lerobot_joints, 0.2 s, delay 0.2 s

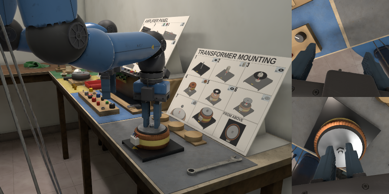R joints -30 3 87 0 -90 168, 407 -26 79, 0 1 -100, 67 -74 0, 21. L joints 6 -8 105 0 -97 -40, 386 248 114, 0 0 -100, -56 -83 0, 90. Torso joints 815. Base. Camera 37 -652 350, 47 84 -26, 87 -49 -1
{"right_j1.pos": -30.1, "right_j2.pos": 3.4, "right_j3.pos": 87.0, "right_j4.pos": 0.1, "right_j5.pos": -90.0, "right_j6.pos": 168.1, "right_grip.pos": 23, "left_j1.pos": 6.1, "left_j2.pos": -7.8, "left_j3.pos": 105.2, "left_j4.pos": 0.1, "left_j5.pos": -97.4, "left_j6.pos": -40.2, "left_grip.pos": 95, "t1.pos": 815.0, "forward.pos": 0.0, "left.pos": 0.0, "turn_left.pos": 0.0}

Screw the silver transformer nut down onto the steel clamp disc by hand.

{"right_j1.pos": -30.2, "right_j2.pos": 3.5, "right_j3.pos": 86.7, "right_j4.pos": -0.1, "right_j5.pos": -90.2, "right_j6.pos": 154.2, "right_grip.pos": 23, "left_j1.pos": 6.1, "left_j2.pos": -7.8, "left_j3.pos": 105.2, "left_j4.pos": 0.1, "left_j5.pos": -97.4, "left_j6.pos": -40.2, "left_grip.pos": 95, "t1.pos": 815.0, "forward.pos": 0.0, "left.pos": 0.0, "turn_left.pos": 0.0}
